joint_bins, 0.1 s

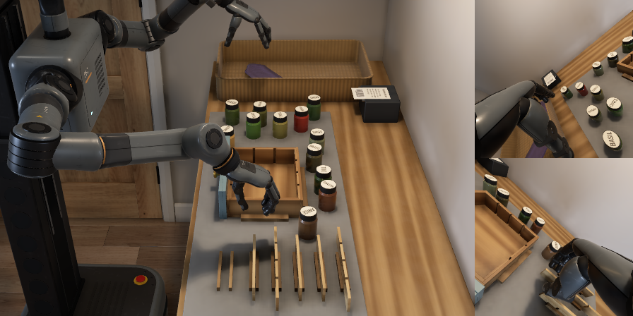R joints 47 98 -59 126 60 -43 52, 560 -312 121, 3 1 -100, 99 12 3, 30, tips 17 23 124, 26 70 125, 6 70 125, -15 70 121. L joints 23 60 5 130 58 -101 37, 517 315 256, 0 0 -100, -100 0 0, 96, tips 17 13 122, 29 -106 123, 6 -107 125, -18 -107 121. Torso joints 588. Camera 599 -1515 1034, -5 84 -55, 100 5 -2

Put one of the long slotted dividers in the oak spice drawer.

134 129 119 115 140 138 111 82 128 128 128 128 128 128 128 128 128 128 128 128 128 128 128 128 128 128 128 255 128 128 128 128 128 128 128 128 128 128 128 128 128
